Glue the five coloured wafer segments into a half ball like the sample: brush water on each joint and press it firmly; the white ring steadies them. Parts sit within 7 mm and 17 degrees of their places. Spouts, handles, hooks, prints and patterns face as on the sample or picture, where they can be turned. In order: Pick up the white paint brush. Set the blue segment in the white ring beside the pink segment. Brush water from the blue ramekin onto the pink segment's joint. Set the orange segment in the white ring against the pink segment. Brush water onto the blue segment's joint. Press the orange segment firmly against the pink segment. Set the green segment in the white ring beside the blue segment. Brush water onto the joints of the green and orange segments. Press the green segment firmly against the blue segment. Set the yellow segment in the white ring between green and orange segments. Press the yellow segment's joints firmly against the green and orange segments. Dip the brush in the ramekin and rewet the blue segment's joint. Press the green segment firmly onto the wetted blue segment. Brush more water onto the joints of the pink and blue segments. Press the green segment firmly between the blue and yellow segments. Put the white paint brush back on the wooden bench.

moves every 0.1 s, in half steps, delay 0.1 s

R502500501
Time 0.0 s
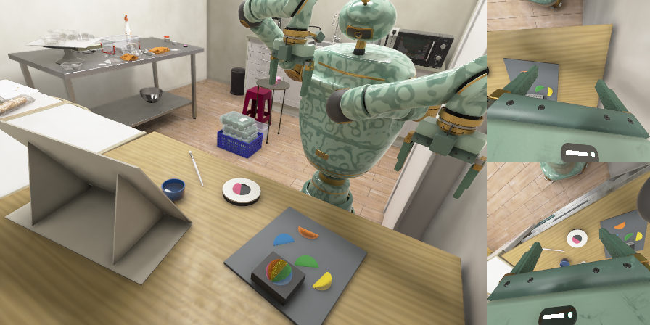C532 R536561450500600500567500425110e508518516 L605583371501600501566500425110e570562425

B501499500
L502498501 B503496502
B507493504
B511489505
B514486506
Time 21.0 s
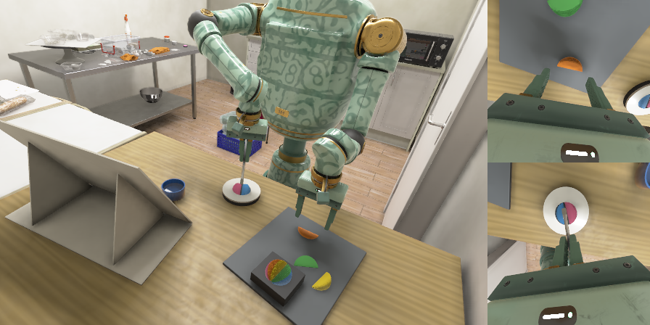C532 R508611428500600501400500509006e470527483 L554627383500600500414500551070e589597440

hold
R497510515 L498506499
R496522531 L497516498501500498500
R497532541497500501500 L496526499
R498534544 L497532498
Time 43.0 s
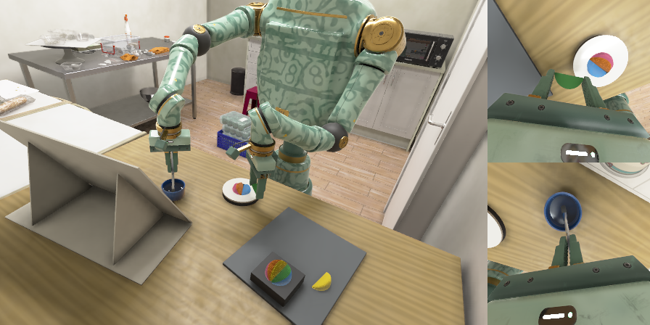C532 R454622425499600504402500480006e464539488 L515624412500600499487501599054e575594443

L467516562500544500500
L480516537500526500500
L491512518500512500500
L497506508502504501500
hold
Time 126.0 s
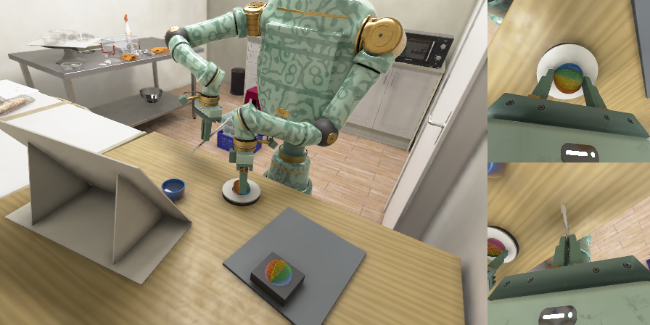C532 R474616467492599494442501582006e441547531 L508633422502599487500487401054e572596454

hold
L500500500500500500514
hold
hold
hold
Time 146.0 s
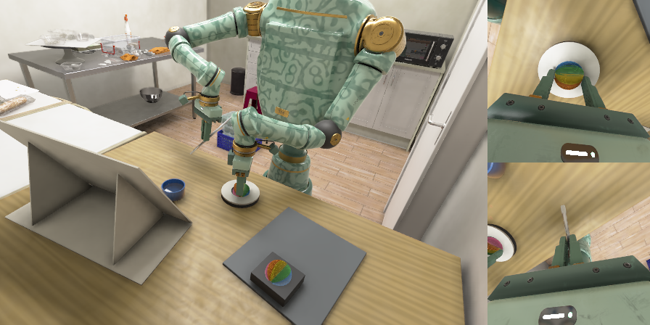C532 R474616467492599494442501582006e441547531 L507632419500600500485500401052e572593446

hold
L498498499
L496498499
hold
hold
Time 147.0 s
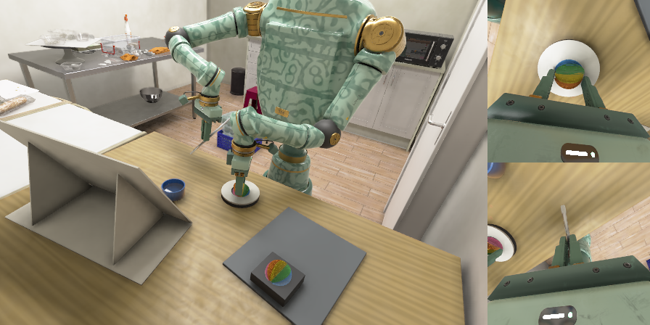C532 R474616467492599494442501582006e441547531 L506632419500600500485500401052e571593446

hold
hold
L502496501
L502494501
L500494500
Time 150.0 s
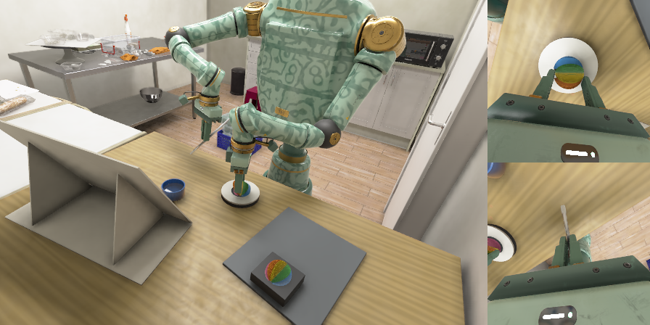C532 R474616467492599494442501582006e441547531 L506629419500600500485500401052e570592445

L498498499
hold
hold
hold
R495498490500492500500
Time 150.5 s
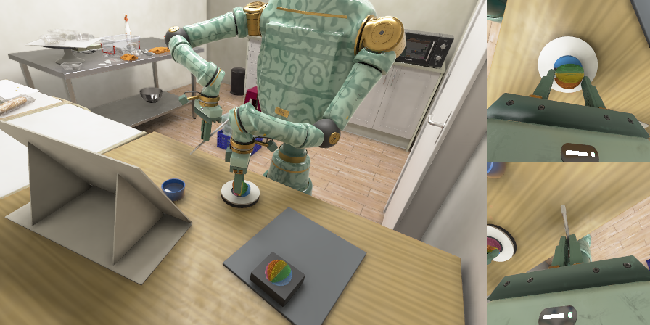C532 R474616467492599494442501582006e441547531 L505629419500600500485500401052e570592445

R489496473503480499500 L502500501501500498500
R478492453505464496500 L500500500502500497500
R471490435505448496500 L498498499503500495500
R463488421505438496500 L499498502505500496500
R460486414506432494500 L499498502505500496500
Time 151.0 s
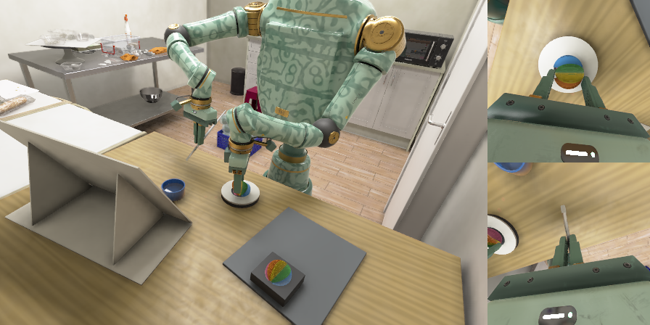C532 R467615453497600496416500555006e442543521 L505629419503600502485503401052e569591443

R460486412508430495500 L500498500506500494500
R459488413507430497500 L498498499506500494500
R459490416507432500500 L498498499508500495500
R462496423506438502500 L497498501508500495500
R470510440503452502500 L499498502506500494500
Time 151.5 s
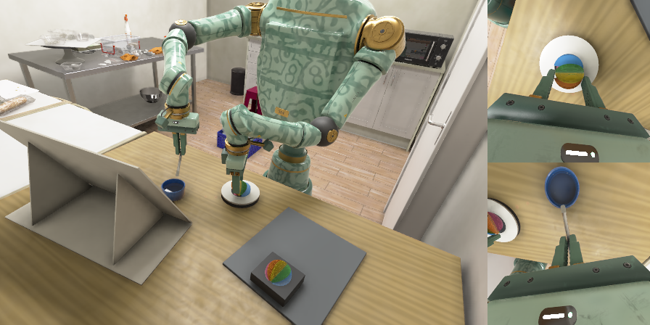C532 R458612432501600502400501502006e451538503 L505629419507599508485509402052e566589441

R480524461502466501500 L499498502505500496500
R490538482502482501500 L499498502505502496500
R496542495 L499498502505502496500
R499536502 L500498500502500497500
R499522502
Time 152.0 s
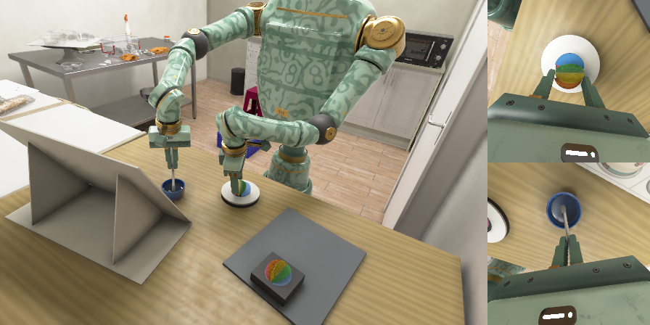C532 R454620425499600504402500481006e462542491 L504629419511599512484514402052e564586439

R502510501
hold
R502500501
R502500501500498500500
hold
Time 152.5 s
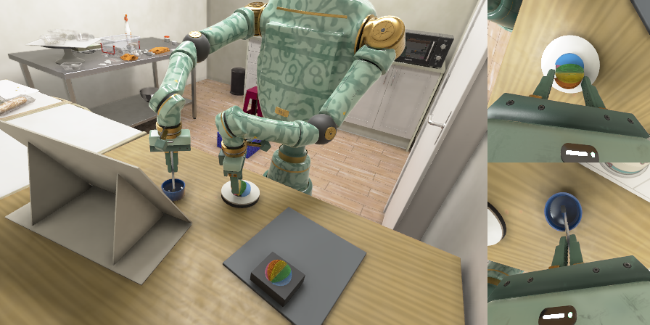C532 R454622425499600504402500481006e463544491 L504629419512599512485514402052e564586438

hold
R500488500
R500476500
R501460503
R506452506499502497500
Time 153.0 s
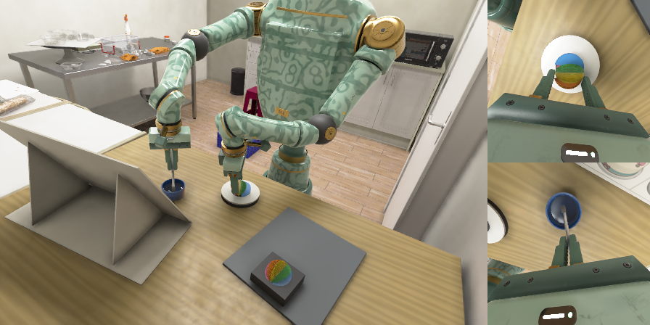C532 R454618425499600504402500480006e462541492 L504629419512599512485514402052e564586438

R516460513495506490500
R529478521490510482500
R540496531486512474500
R547508538485516469500
R554514542483520467500
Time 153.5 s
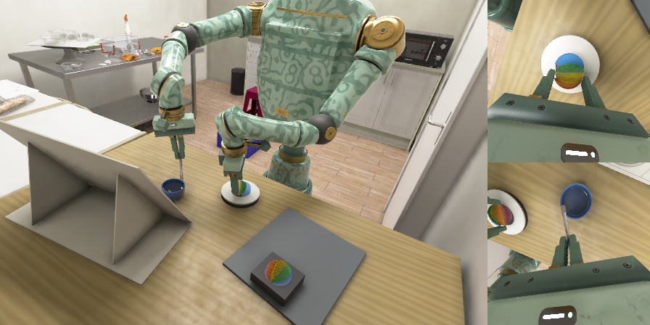C532 R462613431516598494402516489006e450541505 L504629419512599512485514402052e564586438

R556516542480520468500
R560516539480522468500
R560516539479522470500
R563518539479522470500
R565518540479524470500
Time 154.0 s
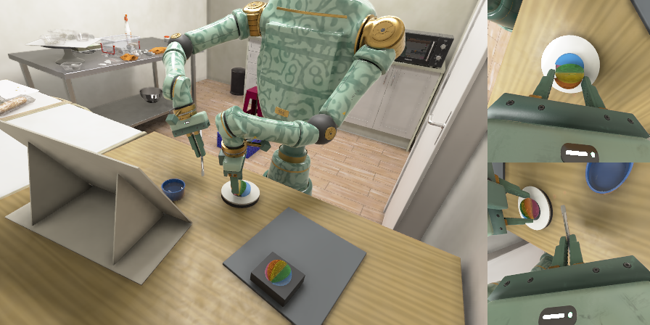C532 R476617440537589474408539501006e444551523 L504629419512599512485514402052e564586438

R566516538478526471500
R567516537477526473500
R570516531477526473500
R571516527480526475500
R569514514486518481500
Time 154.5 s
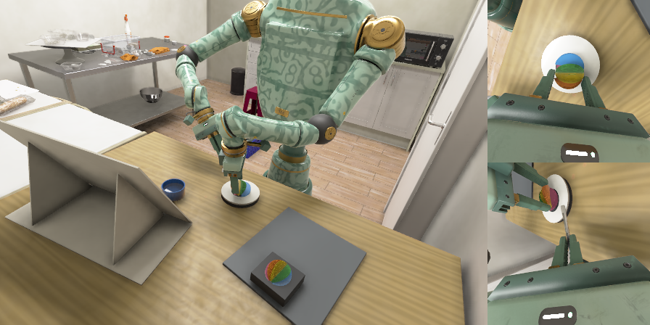C532 R493621450548570448423562512006e447565545 L504629419512599512485514402052e564586438

R567516500492510490500
R564516487496504495500
R559514483498502499500
R545512486
R530508491
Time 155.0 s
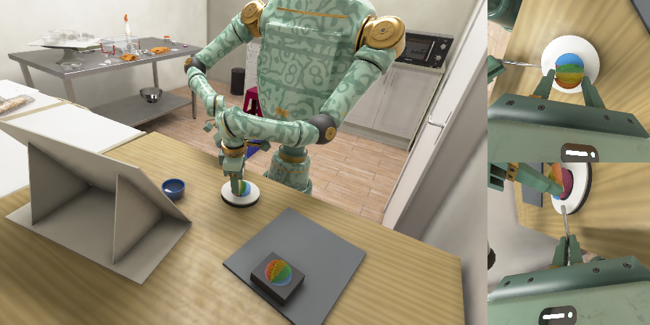C532 R511626448549563440428568514006e455577547 L504629419512599512485514402052e564586438

R515504495
R506500499
hold
hold
R498502499
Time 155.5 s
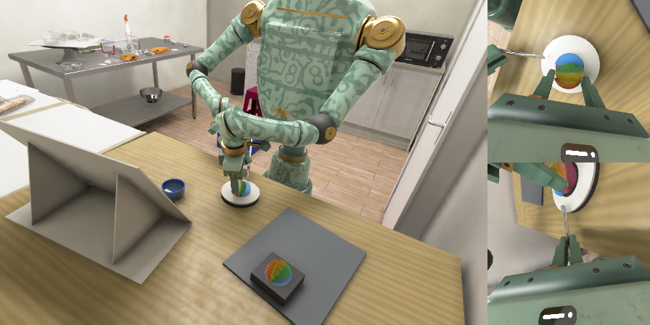C532 R513626448549564440428568514006e456578546 L504629419512599512485514402052e564586438

R496506495
R494508491
R493510488
R496508488
R496506488
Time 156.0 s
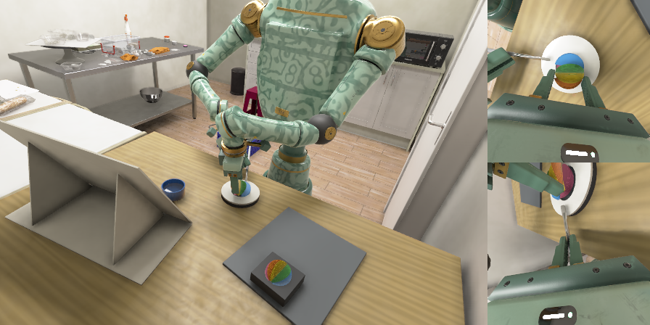C532 R512628445549564440428568514006e457578544 L504629419512599512485514402052e564586438

R496502488
R496502488
R499502487
R499502487
R497502491
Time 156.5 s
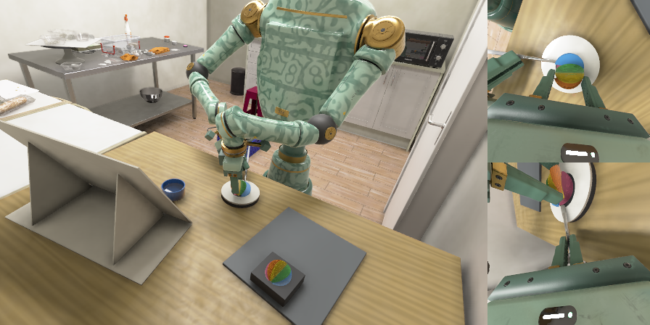C532 R511629442549564440428568514006e457579541 L504629419512599512485514402052e564586438

R495500492
R493500496
R493500500
R492498502
R492498502
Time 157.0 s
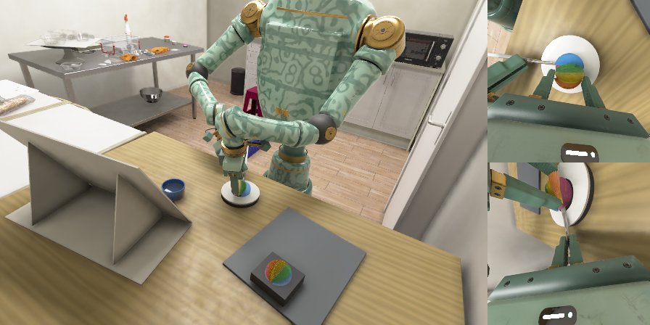C532 R509629441549564440428568514006e457578540 L504629419512599512485514402052e564586438

R493498503
R496500502
hold
hold
hold
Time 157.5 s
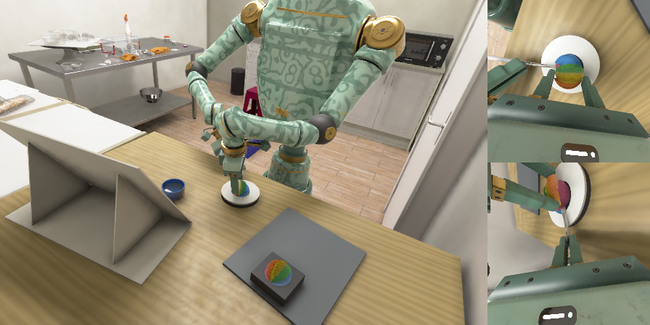C532 R508629441549564440428568514006e457578540 L504629419512599512485514402052e564586438

hold
R497498501
R494498501
R493500500
R492500502
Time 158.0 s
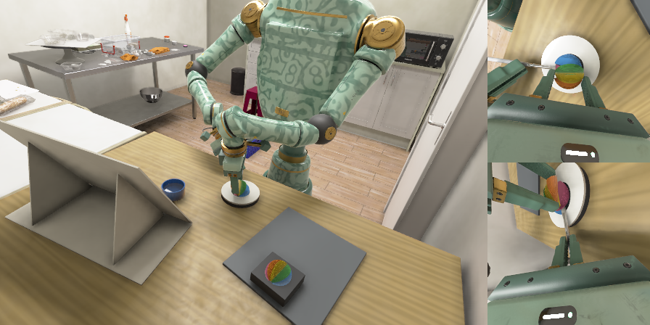C532 R507629441549564440428568514006e456578541 L504629419512599512485514402052e564586438

R492498505
R494498506
R498498513
R504496519
R509494520
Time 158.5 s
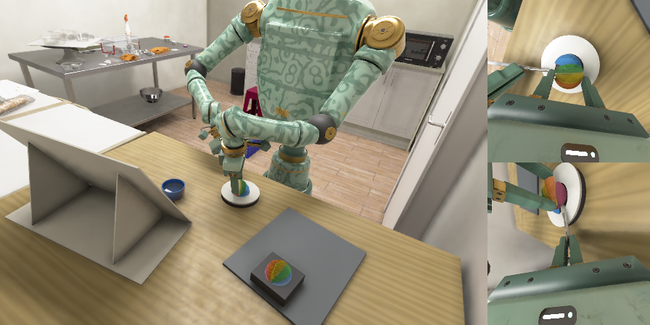C532 R506629443549564440428568514006e455577542 L504629419512599512485514402052e564586438

R513494516
R519496508
R525496502
R524496496
R519498493
